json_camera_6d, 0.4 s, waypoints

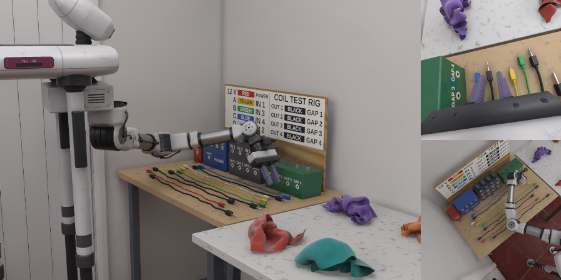R 236 154 2066, 35 86 -38, -83 10 -55, 26. Base. Camera 617, 0 -98 -19
{"arm": {"position": [0.236, 0.154, 2.066], "rotation": [0.434, -0.507, -0.745, -0.829, 0.101, -0.551], "gripper": 0.026}, "base": [0.000, 0.000, 0.000]}

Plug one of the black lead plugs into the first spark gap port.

{"arm": {"position": [0.252, 0.181, 2.065], "rotation": [0.432, -0.501, -0.750, -0.831, 0.103, -0.547], "gripper": 0.026}, "base": [0.000, 0.000, 0.000]}
